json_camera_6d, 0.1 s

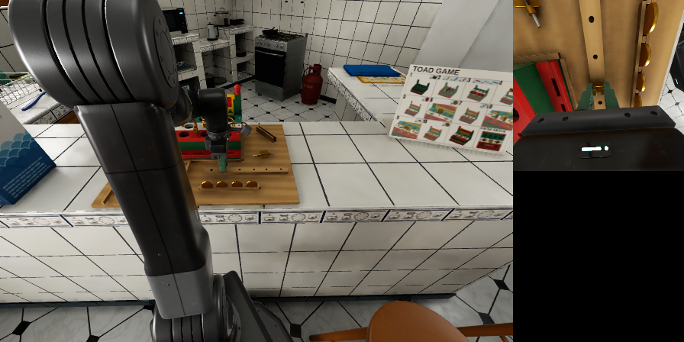R -114 -19 707, 0 74 67, 2 67 -74, 19. Base. Head -32 42. Camera 505, 0 -74 -67
{"arm": {"position": [-0.114, -0.019, 0.707], "rotation": [1.000, -0.013, 0.009, 0.016, 0.670, -0.742], "gripper": 0.019}, "base": [0.000, 0.000, 0.000], "head": [-0.555, 0.734]}

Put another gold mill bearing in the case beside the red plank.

{"arm": {"position": [-0.114, -0.025, 0.702], "rotation": [1.000, -0.013, 0.009, 0.016, 0.670, -0.742], "gripper": 0.000}, "base": [0.000, 0.000, 0.000], "head": [-0.555, 0.734]}
